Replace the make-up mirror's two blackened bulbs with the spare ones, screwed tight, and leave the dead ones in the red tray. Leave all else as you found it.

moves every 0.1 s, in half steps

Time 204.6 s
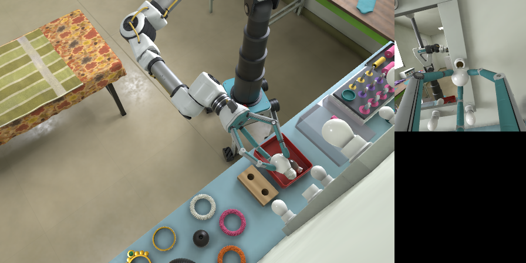C562 R544690326564503423441566453038t500475699i522513699m479513699e442697451

hold
hold
hold
hold
hold
hold
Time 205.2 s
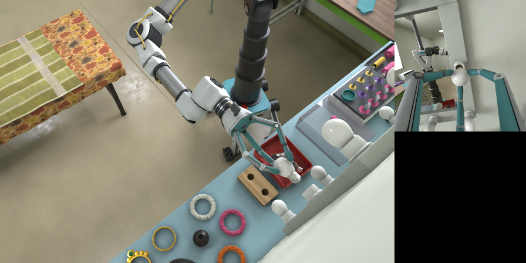C562 R545689324563500423441565452038t500475699i522513699m479513699e445701450

hold
R507494507
R510492507
hold
hold
hold
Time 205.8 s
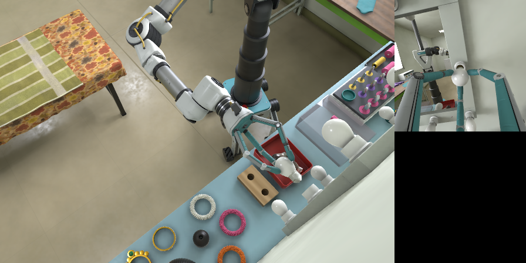C562 R546689324563500423441565452038t500475699i522513699m479513699e444700449

hold
R511496500t500516496i476486491m524487492
R517498494t500518495i474485490m526486490
R523498486i474484490
R527498479m526485490
R527494476
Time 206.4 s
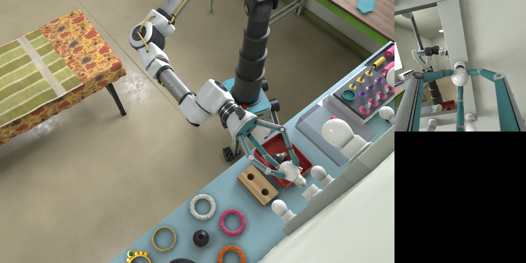C562 R549689321563500423441565452037t500475699i522513699m479513699e448701447

R528492477
R524490481
R521490484
R515490490
R511490494
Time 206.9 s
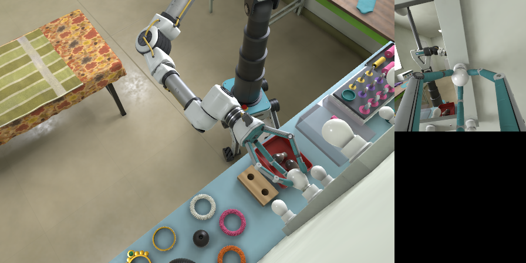C562 R553689316563501423441565452037t500475699i522513699m479513699e453702442

hold
hold
hold
R507492501
hold
R508492500
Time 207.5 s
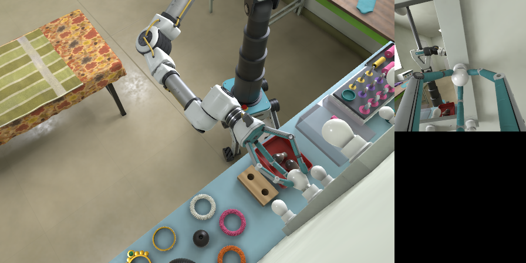C562 R553689316564501423441565452037t500475699i522513699m479513698e453702442

hold
hold
R508492500528500463500
R509492503557500427500
R507492501581502400500
R507492501588502393500i472486489m524485491
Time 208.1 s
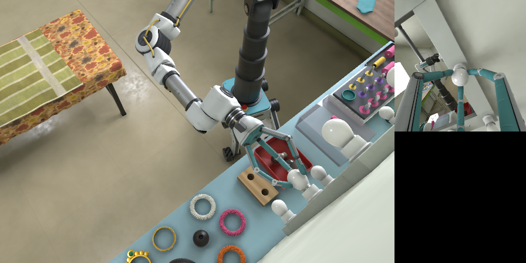C562 R553689316564501423466590473037t500475699i522512699m480513698e453701441

R507492501590502392500
R507492501590502389500
R507492501590502389500
R507492501590500389500
R507494501591500390500
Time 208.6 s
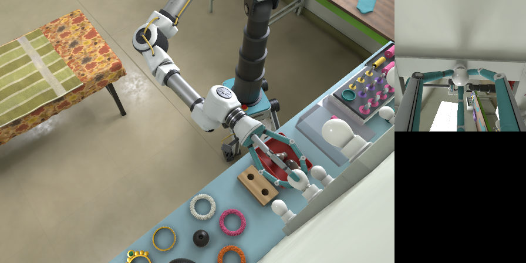C562 R553688316564500423542583535037t500475699i523513699m480514698e452699441

R507494501591500390500m523483491
R506494503591502390500
R506494503591502390500
R506494503593502389500
R506494503593500389500
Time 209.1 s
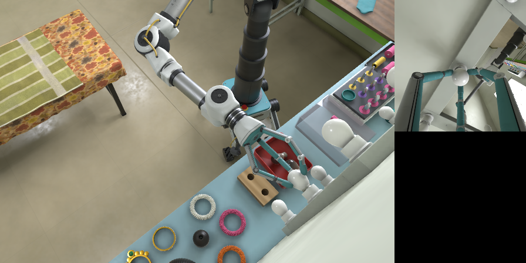C562 R553688316564500423577494564037t500474699i523512699m480513698e453702442

R506494503591500390500
R506494503591500390500i471487489m522485492
R506494503591500390500
R504494504591500390500
R504494504591500390500
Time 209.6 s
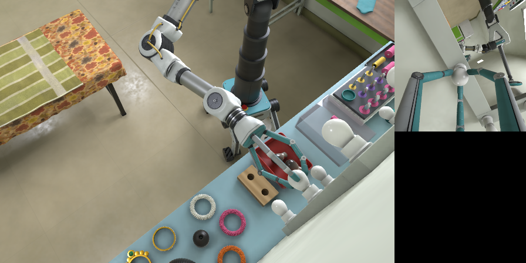C562 R553688315563499423535411529037t500474699i522512699m480512698e455708444

R506494506591500390500
R506494506591500390500
R506494506591500390500
R506496506591498390500
R506494506591498390500
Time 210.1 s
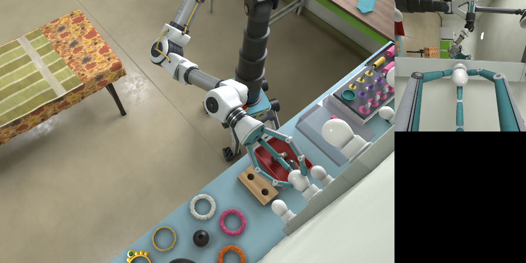C562 R553688315563500422457416465037t500473699i520513698m478511698e463718446

R504494507590500392500t500520495i475486490m526487492
R504494507590500392500
R504496507588500390500e579554511
R504494507590500389500i476484490m526487491
R503494506590500389500
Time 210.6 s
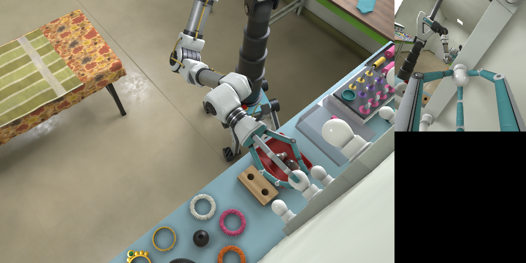C562 R553688315563501422422505437037t500475699i520514699m478512699e480731448

R503494506588500390500
R503494506581500400500t500518495i475483489
R503494506571500410500
R503494506555500430500
R501494507541502450500
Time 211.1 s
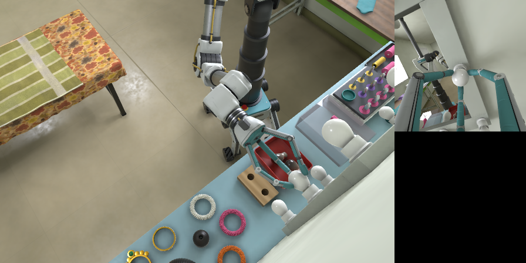C562 R553688315564501423456582464037t500475699i522514699m479514698e501737449

R501494507522502472500t500517495m525484491
hold
hold
hold
R501496504500500500500
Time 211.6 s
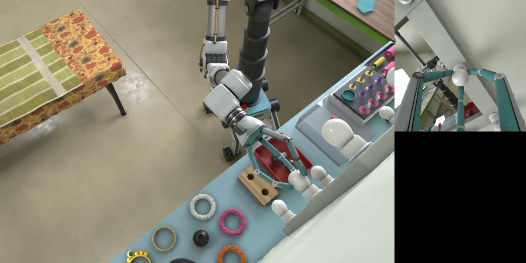C562 R554689315564501423466590473037t500475699i522513699m480514698e505738449

hold
hold
Ri472485489m523483491
R501496504500500500500
hold
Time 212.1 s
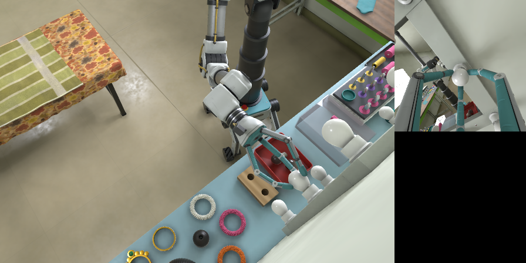C562 R553689315564501423467591474037t500475699i522513699m479513698e505738449

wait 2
Rt500517495i473485489m523485492
R503494506t500508498i487493496m511493497
R503494508497502500500t500499500i500500501m500500501
R503494508496502501500i501500500m499500500
R503496508490500507500t500498500i501500500m499500500
R503496506466500537500t500498500i501500499m498500499
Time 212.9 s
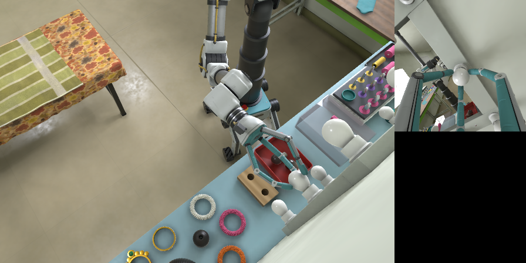C562 R554688316564501423465590472042t500473699i525516700m478514699e505738449

R503496506441500571500t500496500i501500499m497501500
R500496506420500595500t500491500i507502499m492504500
R500498506413500605500t500491501i508503500m492504501
R501500504410500608500i506503501e380458494
R503498503410500608500m497501500
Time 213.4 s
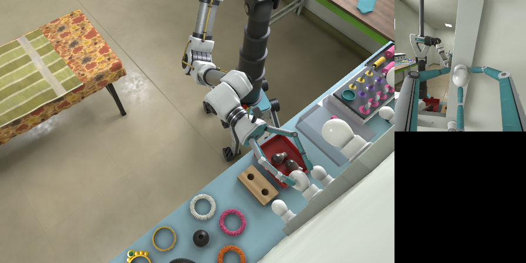C562 R554688316563501422425528440061t500463700i533519699m469518699e486734449

R501498504410498608500
R501498504410498608500i499500500
R501498504410498608500
R501498504410500608500
R501498504410500608500
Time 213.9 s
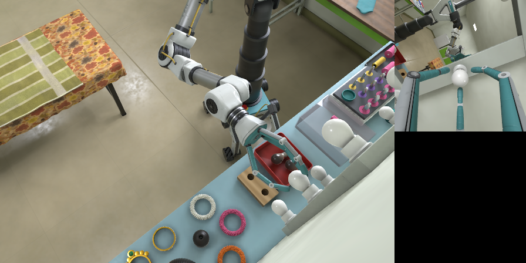C562 R554688316563500422444431454062t500462700i533519700m468518699e467722447

R503498506410498608500
R504496504410498608500
R501496504410498608500
R501498504410500608500
R501498504410500608500
